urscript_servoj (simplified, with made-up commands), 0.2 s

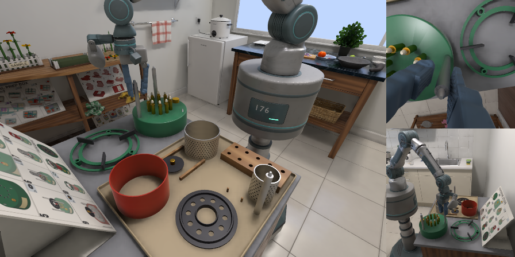R joints 47 41 93 0 46 87, 434 -436 173, 0 1 -100, 71 -70 -1, 25. Torso joints 272. Base. Camera 917 19 454, -75 -35 -56, -43 90 2
servoj([0.8240, 0.7189, 1.6297, 0.0014, 0.7959, 1.5247])
rq_move(185)
set_torso([0.272])
set_base([0.000, 0.000, 0.0000])

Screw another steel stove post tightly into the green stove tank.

servoj([0.8130, 0.7157, 1.6343, -0.0032, 0.7958, 1.0064])
set_base([0.000, 0.000, -0.0003])
